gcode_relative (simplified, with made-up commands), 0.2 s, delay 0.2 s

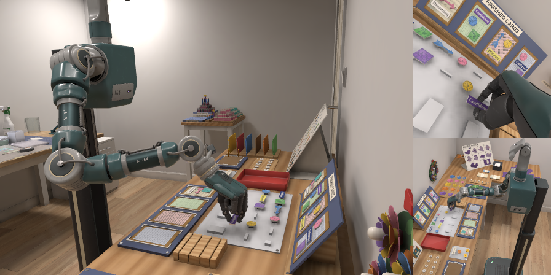R 571 -206 36, 4 0 -100, 100 -5 4, 4, tips 15 32 124, 16 58 126, 6 44 67, -10 40 59, -21 39 54. Base. Camera 740 -919 420, -31 93 -21, 95 31 -4

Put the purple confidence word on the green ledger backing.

G91 G1 X-37.8 Y29.5 Z0.0 A0.0 B0.0 C0.0 S0.0
M100 (middle) 0.0 1.1 -1.7
M100 (ring) -0.9 0.2 -0.4
